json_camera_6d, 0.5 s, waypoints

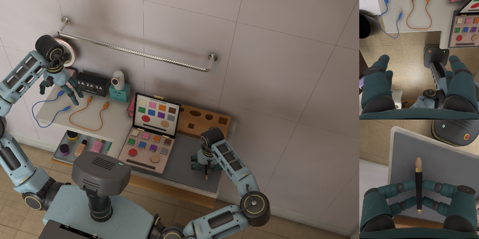R 104 195 1710, -6 58 81, -100 -3 -5, 7, tips 19 -12 108, 19 12 108, -19 12 108, -19 -12 108. L -419 -94 1521, -6 58 81, 94 29 -15, 112, tips 19 66 131, 19 -66 131, -19 -66 131, -19 66 131. Base. Camera 1525, 6 -58 -81
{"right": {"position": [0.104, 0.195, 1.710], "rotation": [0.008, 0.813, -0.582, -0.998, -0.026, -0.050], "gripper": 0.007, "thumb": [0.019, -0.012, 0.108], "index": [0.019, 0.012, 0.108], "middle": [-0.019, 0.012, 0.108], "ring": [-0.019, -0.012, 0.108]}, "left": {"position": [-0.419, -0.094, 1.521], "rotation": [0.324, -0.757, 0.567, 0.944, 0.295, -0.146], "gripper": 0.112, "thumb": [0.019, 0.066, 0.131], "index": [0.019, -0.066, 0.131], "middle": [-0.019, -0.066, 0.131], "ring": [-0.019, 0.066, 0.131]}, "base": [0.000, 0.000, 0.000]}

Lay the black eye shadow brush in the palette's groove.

{"right": {"position": [-0.055, 0.182, 1.709], "rotation": [0.728, 0.579, -0.366, -0.683, 0.569, -0.458], "gripper": 0.000, "thumb": [0.019, -0.010, 0.107], "index": [0.019, 0.009, 0.106], "middle": [-0.019, 0.010, 0.107], "ring": [-0.019, -0.009, 0.106]}, "left": {"position": [-0.419, -0.094, 1.522], "rotation": [0.324, -0.757, 0.567, 0.944, 0.294, -0.147], "gripper": 0.112, "thumb": [0.019, 0.066, 0.131], "index": [0.019, -0.066, 0.131], "middle": [-0.019, -0.066, 0.131], "ring": [-0.019, 0.066, 0.131]}, "base": [0.000, 0.000, 0.000]}
